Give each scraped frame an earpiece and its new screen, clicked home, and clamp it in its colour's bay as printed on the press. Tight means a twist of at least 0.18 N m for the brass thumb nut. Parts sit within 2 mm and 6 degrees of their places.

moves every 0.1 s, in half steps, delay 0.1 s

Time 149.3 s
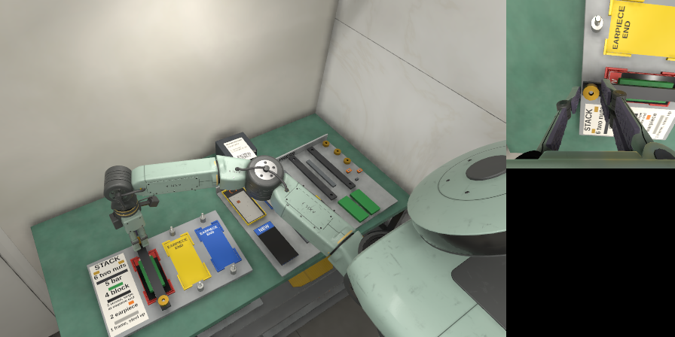C547 R426738396500600500558500419035e515682408

R565472537500462500524
R583482550500452500500
R593488552498448498524e586498564
R593492552498446498500
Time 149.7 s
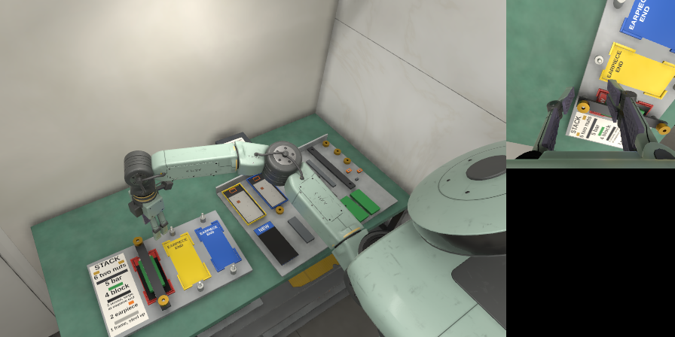C547 R440732404499600500578501438060e527677417

R592496554500446498515
R592496554500446500500
R594498554498446498510
R591500551498448498500
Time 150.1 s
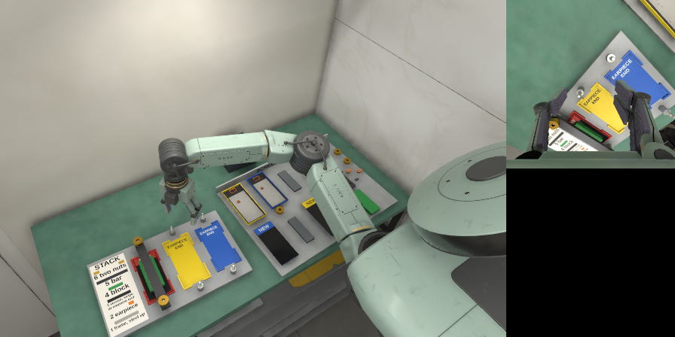C547 R459731415499600500596501472080e546677428

R591502551500448498504
R592502554500446500500
R592506554500446498500
R591508551500448498500e591522514
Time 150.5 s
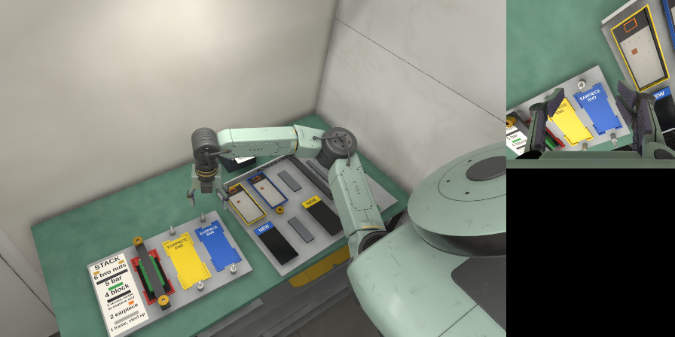C547 R478731426499600500599501511086e566679434

R589508551498448498500e588526510
R589508551498448498500
R580510547500454498500
R557518531500468500500
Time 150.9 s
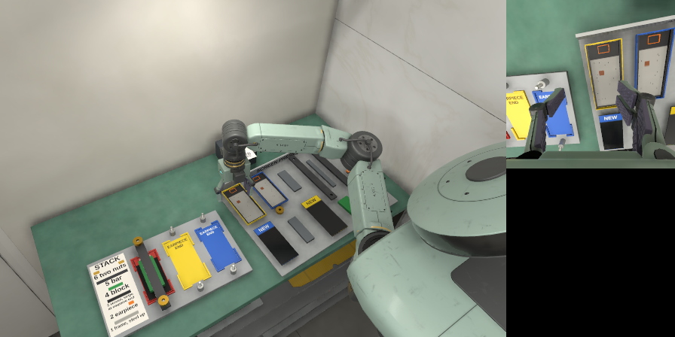C547 R497733437500600500589500546086e585684436

R533522518500480500500
R511518507
hold
hold
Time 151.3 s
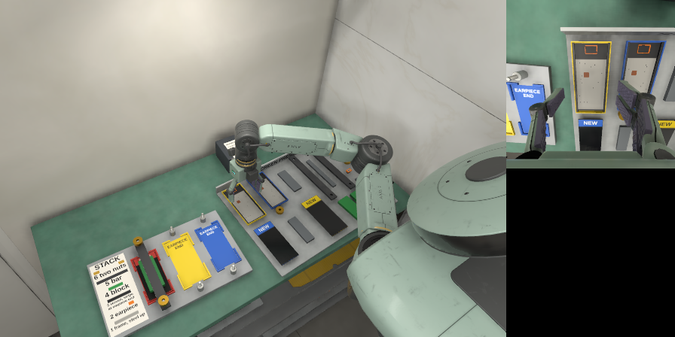C547 R503737440500600500582500557086e593687436

hold
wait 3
R500518500
R500538502
R500548502
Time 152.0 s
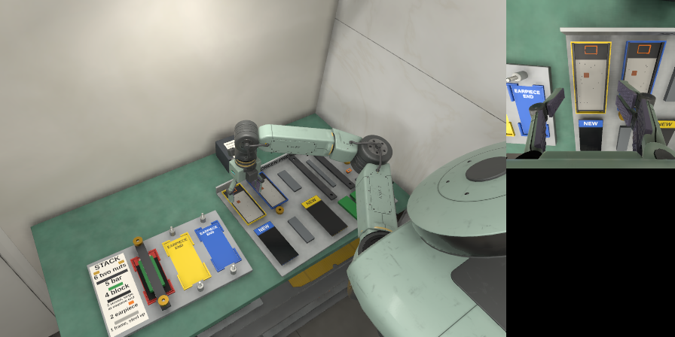C547 R503738440500600500582500557086e593687436

R500544500
R502538498
R500528498
R500516500
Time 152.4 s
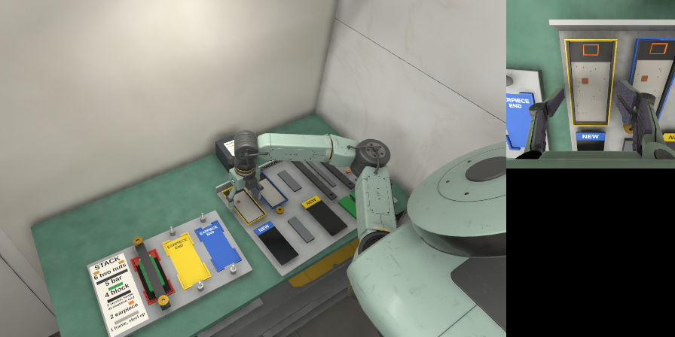C547 R503747440500600500582500557086e594692437

hold
hold
hold
R500498500500500500486
hold
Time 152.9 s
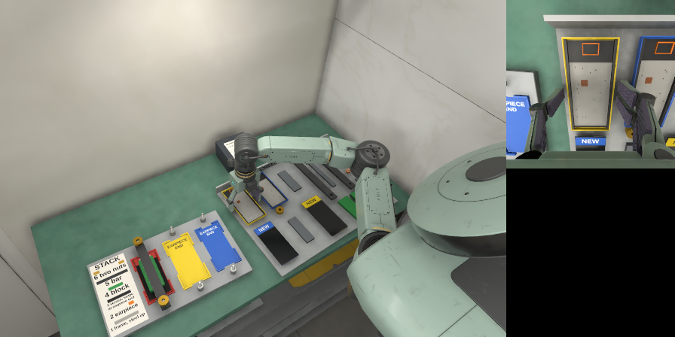C547 R503749440500600500582500557086e594693437

hold
hold
hold
hold
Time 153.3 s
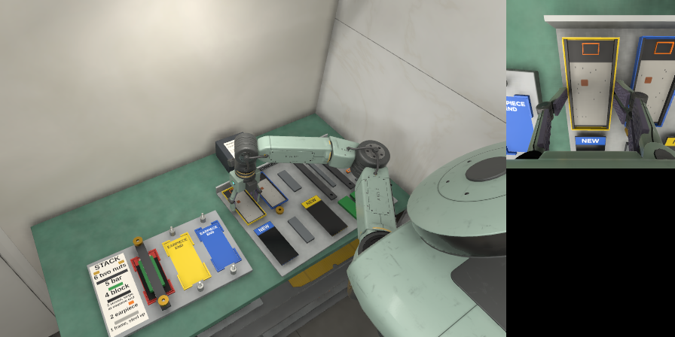C547 R503749440500600500582500557075e594693437

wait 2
R500478500
R498454498
R490436488
R478432470500502500500
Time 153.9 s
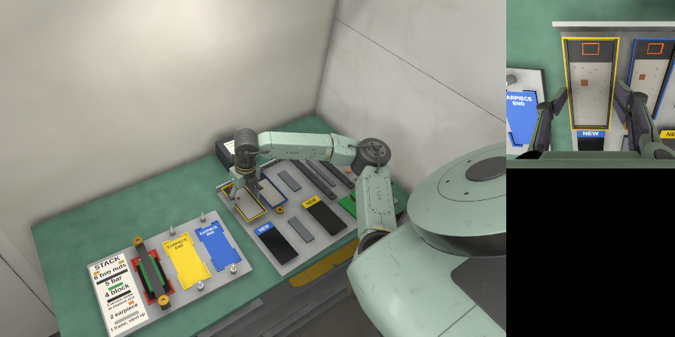C547 R503743440500600500582500557075e594690437

R459448448e451476501
R444474428500502498500
R435490418500504500500
R435494416500504500500
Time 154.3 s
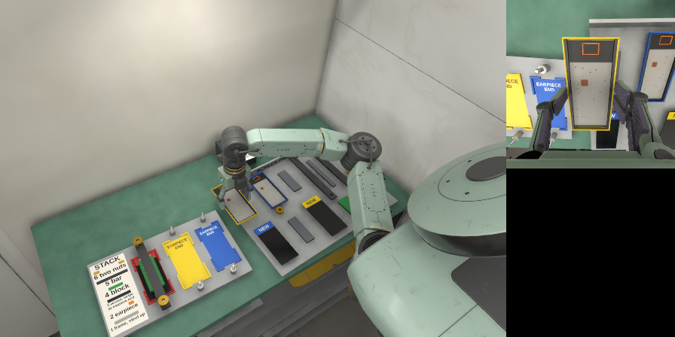C547 R494733428500600500583500556075e585685437

R435496416
R435498416498502500500
R433500415498504500500
R433504415500504502500
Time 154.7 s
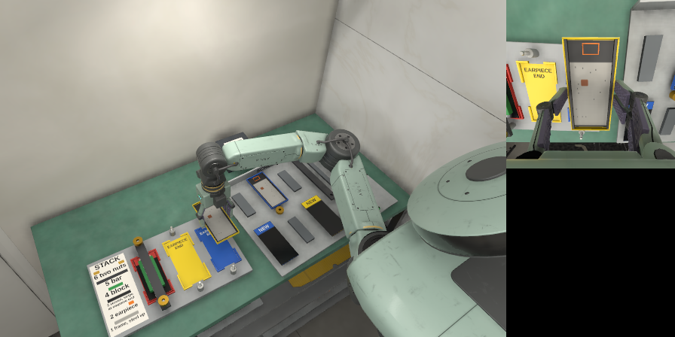C547 R480733410501600500584499554075e569682435

R436506418500504502500
R438510420
R444522428500502500500e426510475
R454536440500502500500e441522480
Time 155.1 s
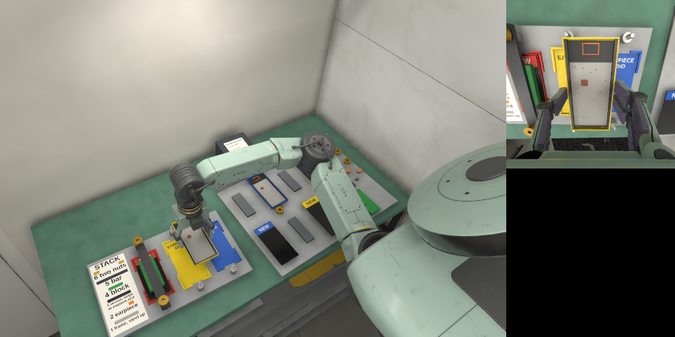C547 R466735393500600500586500552075e551680431

R473544465
R489542485
R498526498
hold
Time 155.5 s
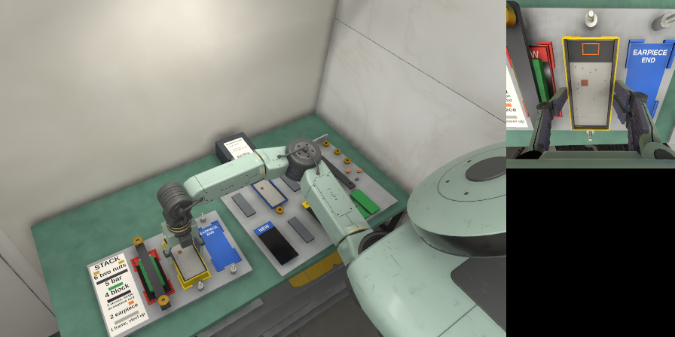C547 R461743387501600500586499551075e542684428

hold
hold
R500500500
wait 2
R500516502
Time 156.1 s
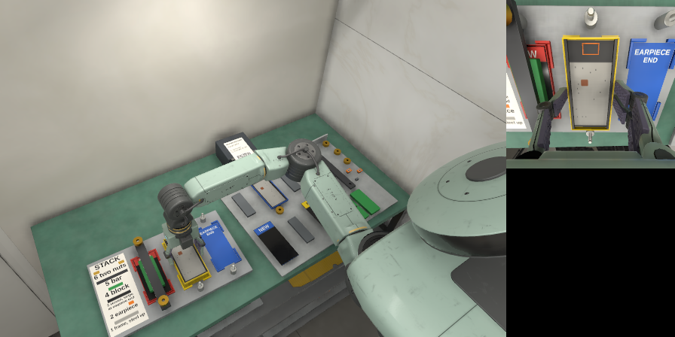C547 R461744387500600500586500551075e542685428

R500530502
R500532502
R500522500
R500512500
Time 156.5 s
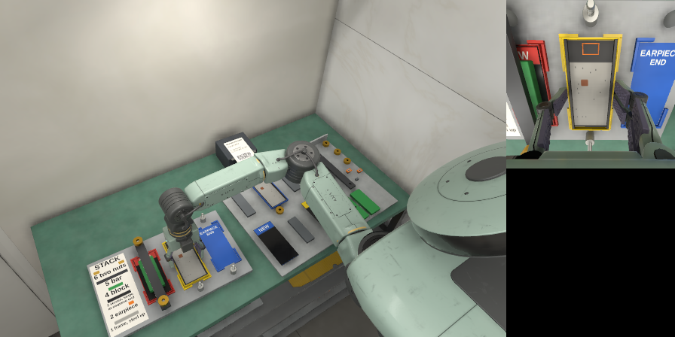C547 R461749387500600500586500551075e542687428

hold
hold
R500504500500500500509
hold
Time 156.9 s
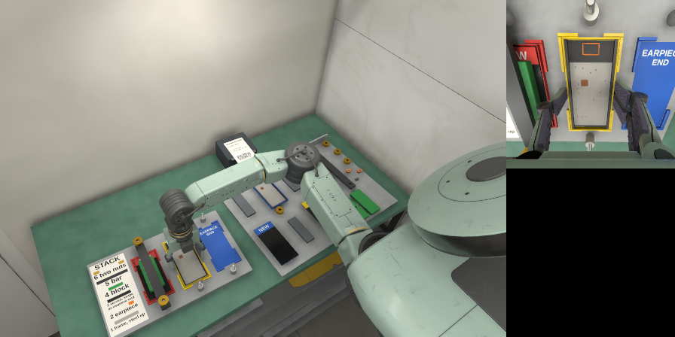C547 R461749387500600500586500551075e542688428

hold
hold
hold
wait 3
R500474500
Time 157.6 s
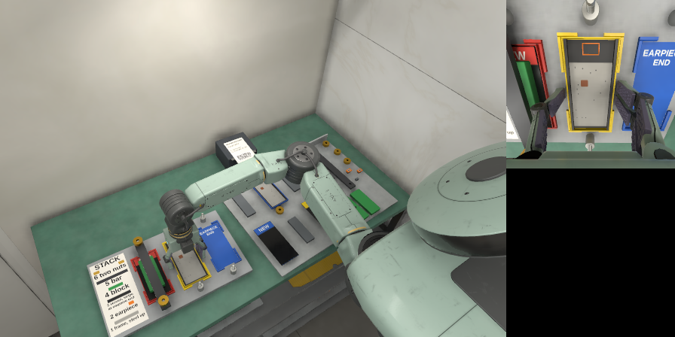C547 R461750387500600500586500551084e542688429

R503446503500500500496
R522428513
R543428526500500500489
R570448544
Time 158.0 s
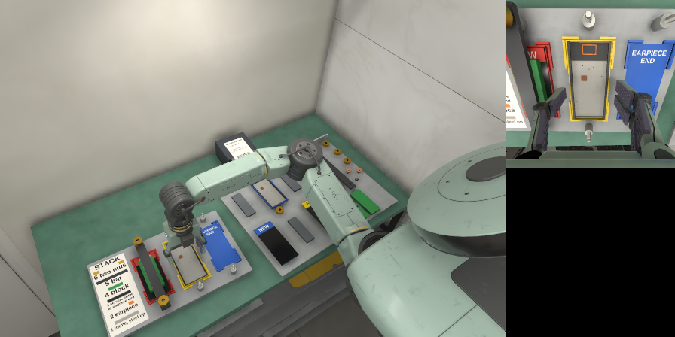C547 R463741388500600500586500551080e544683429

R588472555500500498488
R597488561500498498500e606504530
R599494561500498500487
R599496561
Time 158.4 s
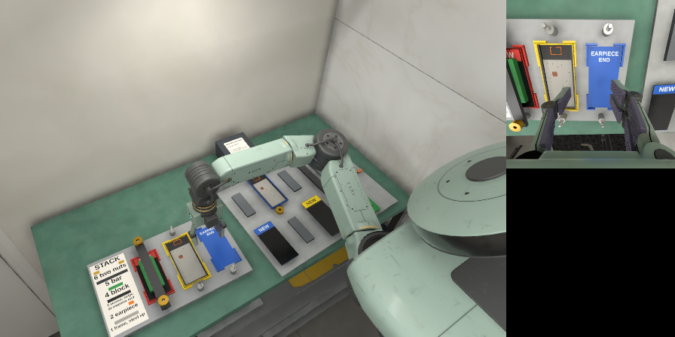C547 R480733398500600500586500551064e563680434

R597494561498498498487
R597494561
R597496561500498498490
R599496561e609520488
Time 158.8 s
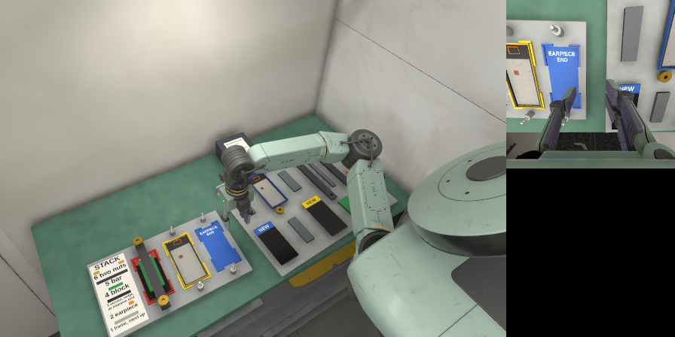C547 R500732411500600500585501553048e587682436

R597496561500498498492
R595498560e603498470
R597498561500500498493e606480458
R599498561500500500500e601488453
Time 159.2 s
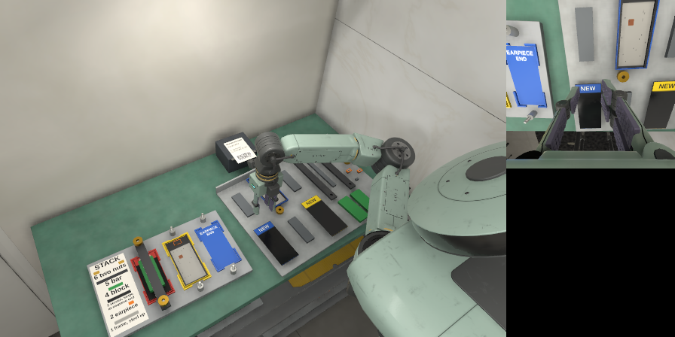C547 R521731424500600500585500553037e610685432

R597500561500498500495e588510456
R597500563e582514455
R595502560500498498500e575488447
R599502561e570484444
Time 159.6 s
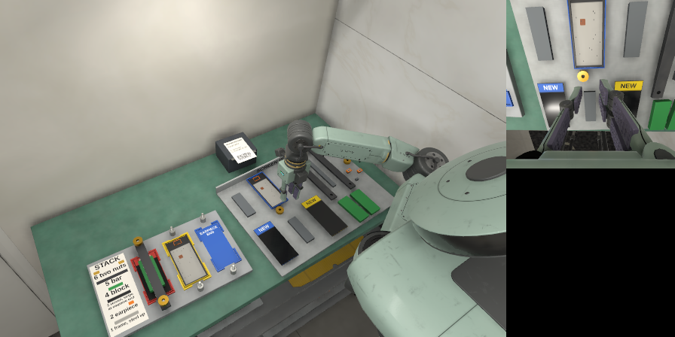C547 R541731437499600500584501554029e630685422

R597502561500498498497
R599504561
R595504560
R597506561
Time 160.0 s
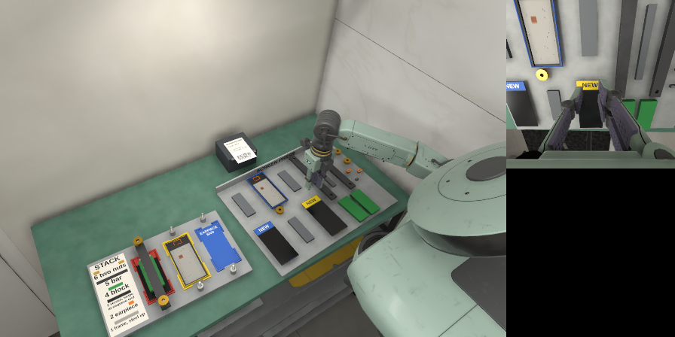C547 R562731450500600500583500555026e643685411

R597506561502498498500
R599506561e526486465
R595506558e522480468
R597506561e515494479
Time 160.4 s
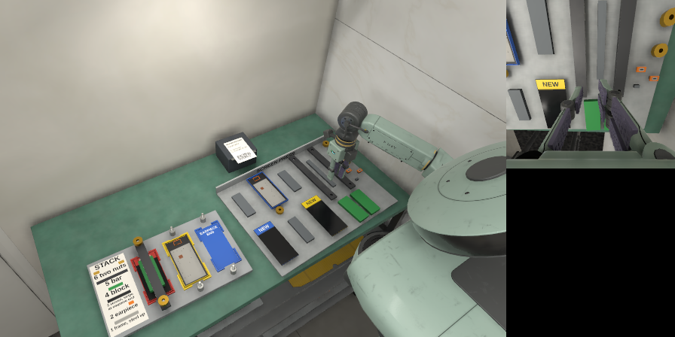C547 R583733462500600500583500556026e650686404

R597508561500498500500e511506486
R597508561e505506495
R590508557e502508498
R561520538
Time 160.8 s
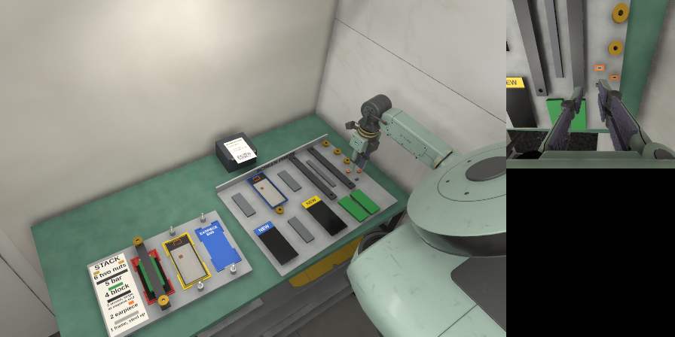C547 R603734475499600499582501557026e653686400

R534530522
R510522508
hold
hold
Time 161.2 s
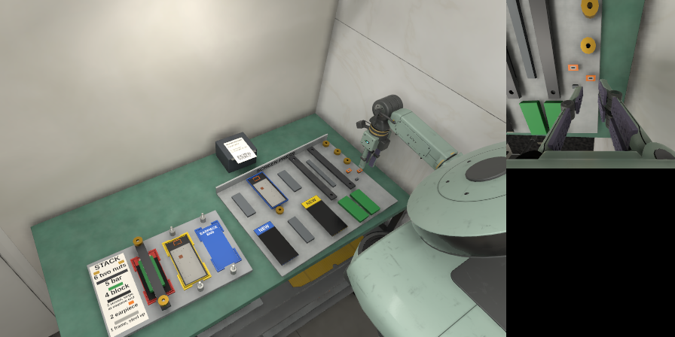C547 R613738481500600499582501557026e653688400

hold
hold
hold
hold
R500516500
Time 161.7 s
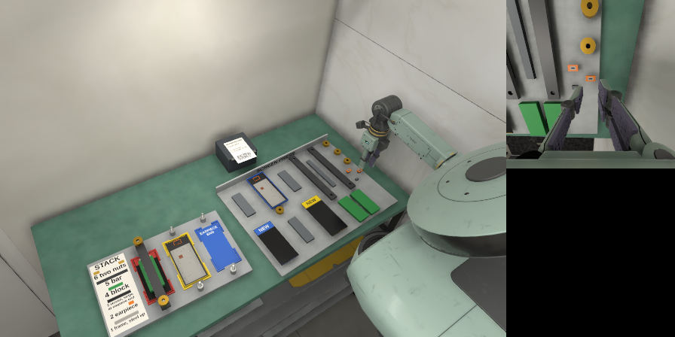C547 R612738481500600500582500557026e653688400

R498532502500498500500
R498540500
R500536500
R502530500
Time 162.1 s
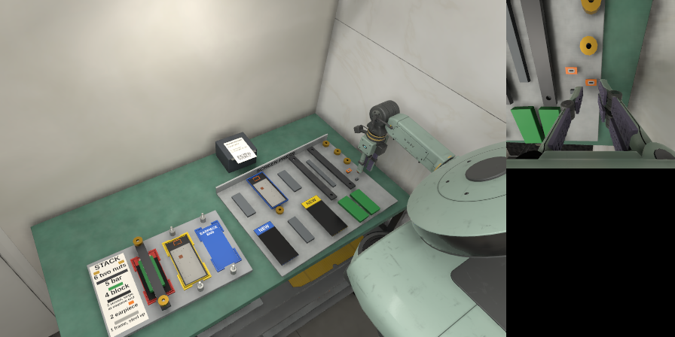C547 R612745481500600500582500557026e653691401

R500522500
R498512500
hold
hold
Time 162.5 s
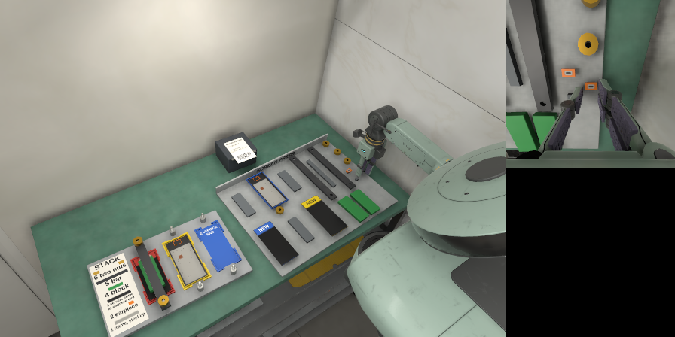C547 R612749481500600500582500557026e654693400

hold
R500500500500500500492
hold
hold
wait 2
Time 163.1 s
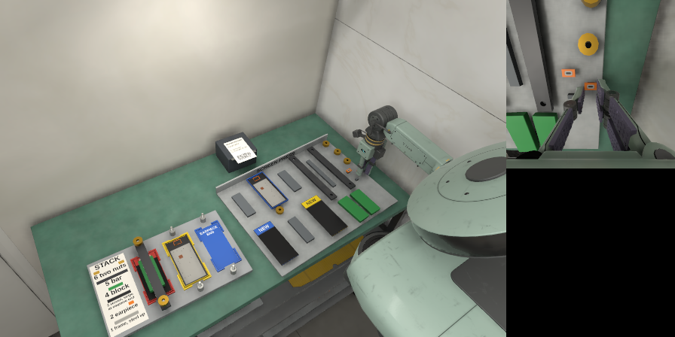C547 R612749481500600500582500557020e654693400

hold
R500474500
R495448497
R472430486
R447434474500502500500
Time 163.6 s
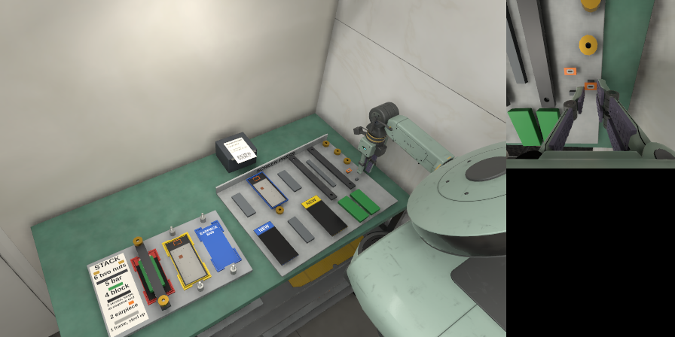C547 R612743480500600500582500557020e654691400

R423454460
R406478452
R397490446
R399494448
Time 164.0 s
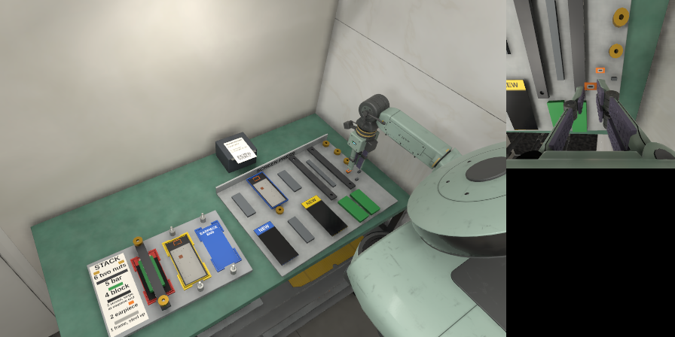C547 R597733473500600500582500557020e652684402

R395494448500502500500e475494529
R395494446
R395494446498502502500
R399496448498502502500
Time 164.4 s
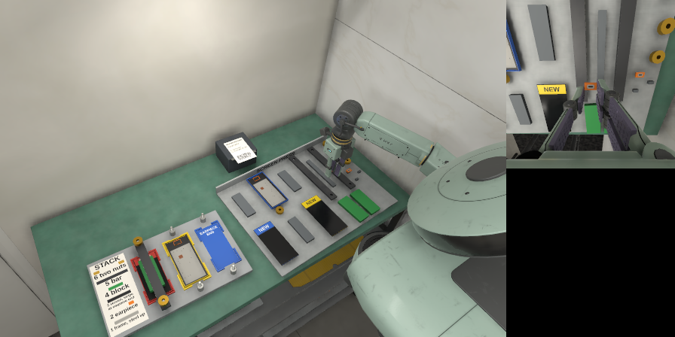C547 R575732462501600501583499556020e646682407

R397496448
R397496446500502502500
R399496447
R397498446
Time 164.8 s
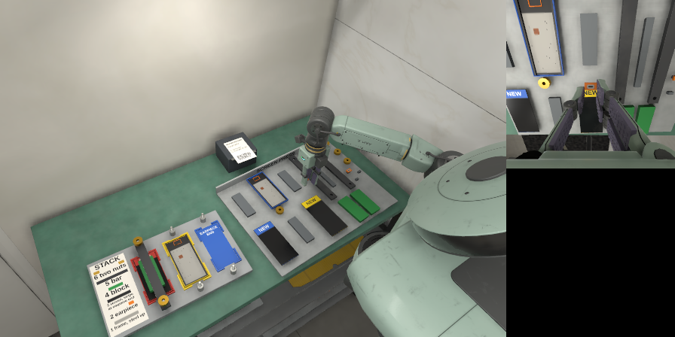C547 R554731451501600500584499555020e636678415

R395498448
R397500448500502500500
R397500446
R397502446500502502500
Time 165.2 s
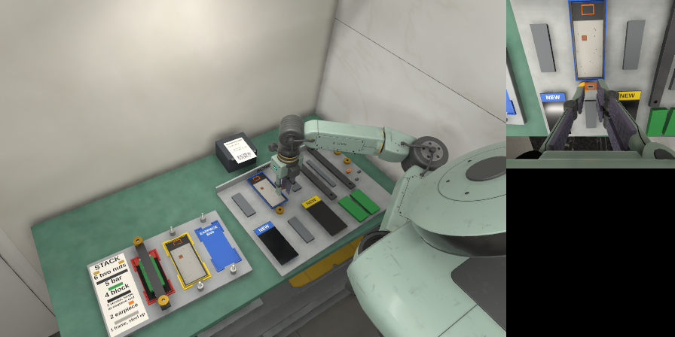C547 R532731439501600500584499554020e621674425

R397502448
R399502448e402496527
R397504446
R399506448500502502500
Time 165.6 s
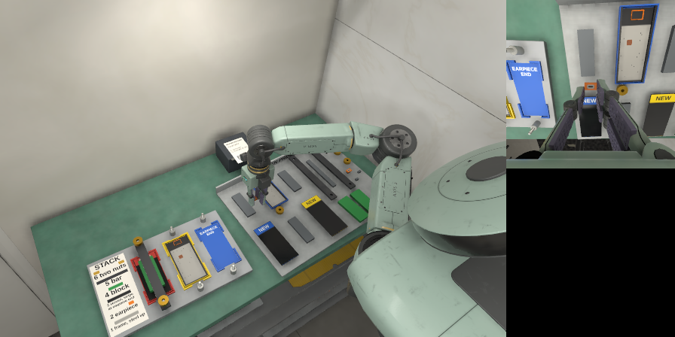C547 R510731428500600500585499553020e600671431

R399506448
R395506446500502500500
R399506448500502500500
R397506448
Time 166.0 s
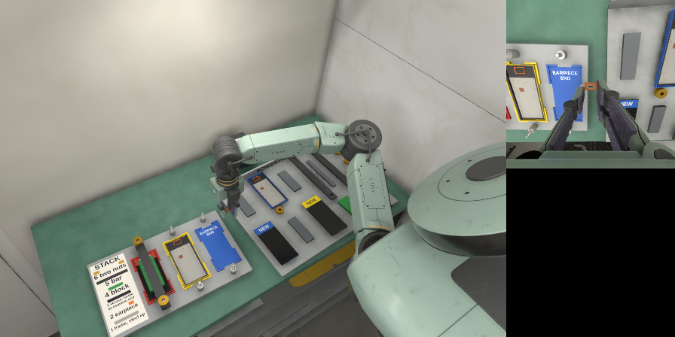C547 R488732417501600500585499552020e577670433

R397506448
R397508446500502502500
R405514450
R416524456
